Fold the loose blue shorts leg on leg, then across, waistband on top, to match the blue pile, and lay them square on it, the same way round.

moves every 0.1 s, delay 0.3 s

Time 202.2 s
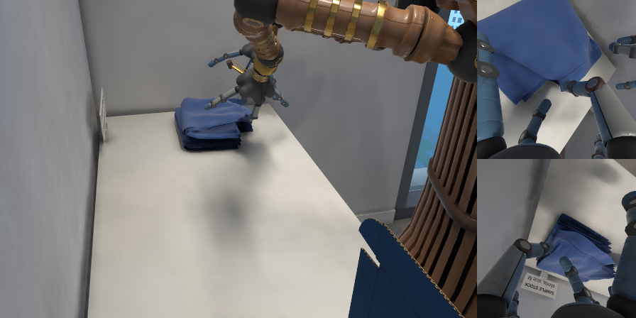C529 R506648676455589490495486401025t500478679i640500660m500523679r360500661e639605694 L508651619477584550479446581039t500529679i644500660m500471679r354500657e513538495

R511491498498502501500
R507495498
hold
R500499499500500500500
hold
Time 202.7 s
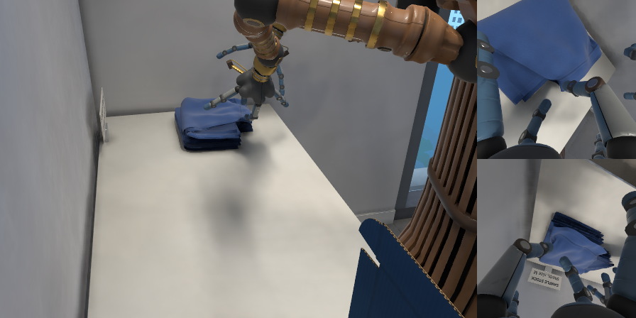C529 R513642675451587489489481402025t500478679i640500660m500523679r360500661e647606693 L509651619477584550479446581039t500529679i644500660m500471679r354500657e513538495

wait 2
Rt500503500i495500504m500500501r505500504
Rt500515498i475502517m500499502r527501518
Rt500535491i432504530m500507508r567502530
Rt500543483i411505525m500508508r587503525
Ri422504513m499510507r577503512
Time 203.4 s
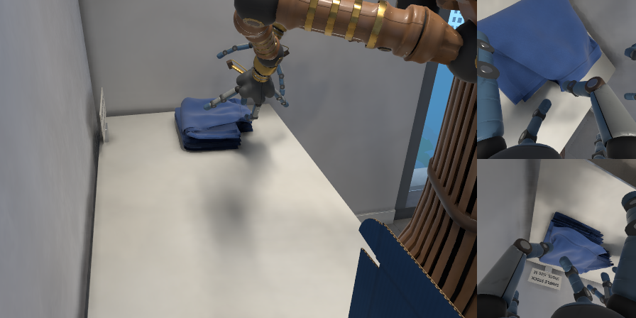C529 R513642675451587489489481402024t500479679i640500661m500523679r361500661e648606693 L509651619477584550479446581039t500529679i644500660m500471679r354500657e513538495

Ri454502501m499502503
Rt500507495m500500501
Rt500503498i492500498m500498499r508500498
Rt500498501i484498489m500493490r512499490
Rt500485511i491496471m501492471r509497470
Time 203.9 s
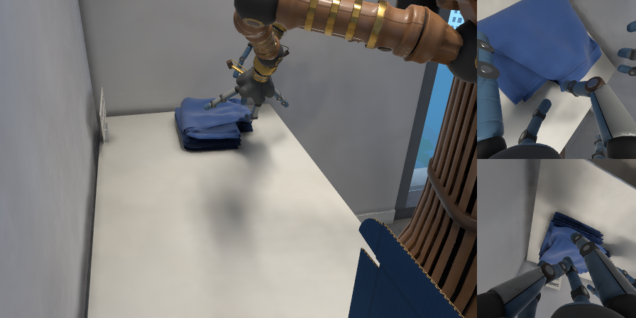C529 R512642675451587489489481402000t500525663i544505691m499534690r456504691e648606693 L508651619477584550479446581039t500529679i644500660m500471679r354500657e513538495

Rt500473517i496495452m501499452r504497451
Rt500478514i507497457m501505451r491498454
Ri511499476m501499464r489499477
Rt500495502m500505491r493499494
Ri506500497m500503497r496500496
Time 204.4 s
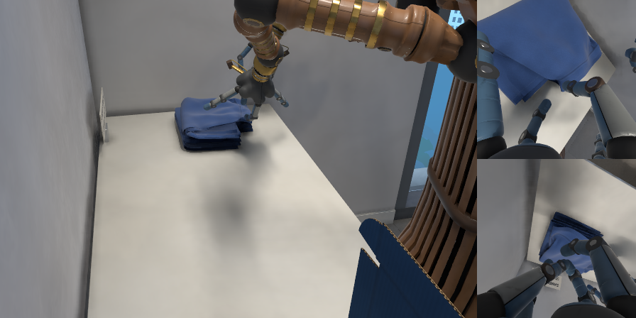C529 R513642675451587489489481402000t500520667i522501660m499534669r478501660e648606693 L508651619477584550479446581039t500529679i644500660m500471679r354500657e513538495

Rt500498501i503500496r498500496
R501499499499501500500m500501498 L501499500499501500500
R501499499498503500500 L501498501498501500500
R501500500496505500500 L501497502497501501500
R501501500495506500500 L500497502496502501500
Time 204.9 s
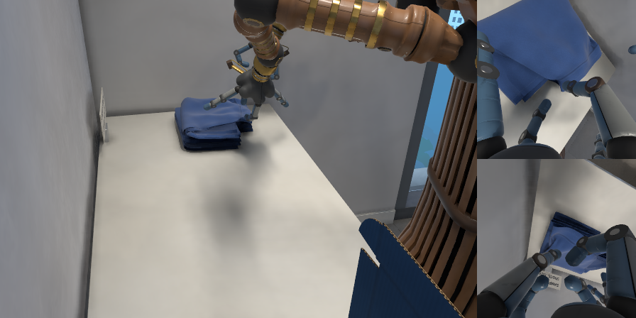C529 R512642675451587489489481402014t500500678i533500634m500534632r466500633e648606693 L508651619477584550479446581039t500529679i644500660m500471679r354500657e513538495

R501501499494507500500 L499497503496503501500
R501501499493507500500 L500498503495503501500
R501501500492508499500 L500498503494503501500
R501502500492509499500 L500497505494503501500
R501502500492510500500 L500497505494503501500e507496519
